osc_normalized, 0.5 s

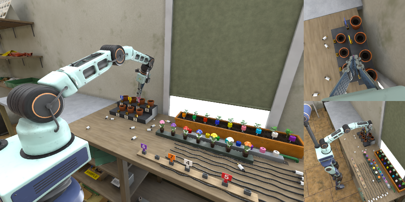R 732 124 176, 5 35 -94, 100 1 5, 2. Base. Camera -149 -494 516, 82 46 -35, 49 -87 -1

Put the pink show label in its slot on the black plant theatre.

[-0.003, 0.010, -0.100, 0.000, 0.000, 0.000, 1.00, 0.000, 0.000, 0.000]
